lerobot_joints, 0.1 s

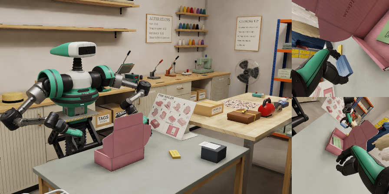R joints 13 56 -7 105 98 -80 -62, 412 -262 143, 3 13 -99, 19 97 14, 5, tips 14 36 124, 24 57 125, 6 56 125, -10 41 66, -21 39 59. L joints 70 56 -88 125 27 -90 63, 443 212 118, 0 41 -91, -100 3 1, 69, tips 15 -5 124, 24 -90 125, 6 -90 125, -10 -43 56, -22 -42 51. Torso joints 305. Base. Camera 1655 -1031 726, -68 70 -21, 72 70 1
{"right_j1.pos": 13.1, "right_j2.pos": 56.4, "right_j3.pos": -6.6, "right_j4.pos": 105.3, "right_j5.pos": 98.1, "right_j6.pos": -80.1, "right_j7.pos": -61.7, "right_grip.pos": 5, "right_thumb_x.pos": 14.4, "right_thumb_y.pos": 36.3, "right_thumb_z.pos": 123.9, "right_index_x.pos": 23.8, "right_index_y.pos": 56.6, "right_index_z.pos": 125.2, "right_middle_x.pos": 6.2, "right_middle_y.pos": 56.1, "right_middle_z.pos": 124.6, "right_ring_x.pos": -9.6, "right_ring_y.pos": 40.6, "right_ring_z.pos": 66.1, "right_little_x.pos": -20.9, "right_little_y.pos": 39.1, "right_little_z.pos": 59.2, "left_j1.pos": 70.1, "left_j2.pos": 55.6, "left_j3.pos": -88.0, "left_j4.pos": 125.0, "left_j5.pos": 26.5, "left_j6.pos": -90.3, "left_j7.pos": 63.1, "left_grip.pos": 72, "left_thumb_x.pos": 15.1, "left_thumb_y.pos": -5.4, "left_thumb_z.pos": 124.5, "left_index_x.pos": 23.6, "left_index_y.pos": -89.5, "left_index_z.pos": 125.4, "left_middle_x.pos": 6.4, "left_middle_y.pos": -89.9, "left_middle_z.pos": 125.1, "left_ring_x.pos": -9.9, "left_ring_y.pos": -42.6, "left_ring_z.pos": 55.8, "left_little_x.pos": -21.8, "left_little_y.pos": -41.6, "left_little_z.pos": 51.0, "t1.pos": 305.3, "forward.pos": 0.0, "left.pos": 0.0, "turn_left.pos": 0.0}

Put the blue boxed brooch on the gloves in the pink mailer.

{"right_j1.pos": 13.0, "right_j2.pos": 56.4, "right_j3.pos": -6.6, "right_j4.pos": 105.3, "right_j5.pos": 98.1, "right_j6.pos": -80.0, "right_j7.pos": -61.7, "right_grip.pos": 5, "right_thumb_x.pos": 14.6, "right_thumb_y.pos": 36.2, "right_thumb_z.pos": 123.9, "right_index_x.pos": 23.6, "right_index_y.pos": 55.9, "right_index_z.pos": 125.0, "right_middle_x.pos": 6.7, "right_middle_y.pos": 56.0, "right_middle_z.pos": 125.2, "right_ring_x.pos": -9.7, "right_ring_y.pos": 40.6, "right_ring_z.pos": 65.4, "right_little_x.pos": -20.7, "right_little_y.pos": 39.1, "right_little_z.pos": 59.3, "left_j1.pos": 70.9, "left_j2.pos": 44.4, "left_j3.pos": -88.7, "left_j4.pos": 120.7, "left_j5.pos": 27.0, "left_j6.pos": -96.4, "left_j7.pos": 66.3, "left_grip.pos": 57, "left_thumb_x.pos": 15.9, "left_thumb_y.pos": -22.7, "left_thumb_z.pos": 124.2, "left_index_x.pos": 22.8, "left_index_y.pos": -79.3, "left_index_z.pos": 125.5, "left_middle_x.pos": 6.3, "left_middle_y.pos": -82.7, "left_middle_z.pos": 124.4, "left_ring_x.pos": -10.0, "left_ring_y.pos": -42.4, "left_ring_z.pos": 55.8, "left_little_x.pos": -21.1, "left_little_y.pos": -40.7, "left_little_z.pos": 51.9, "t1.pos": 305.3, "forward.pos": -0.1, "left.pos": 0.0, "turn_left.pos": 0.0}
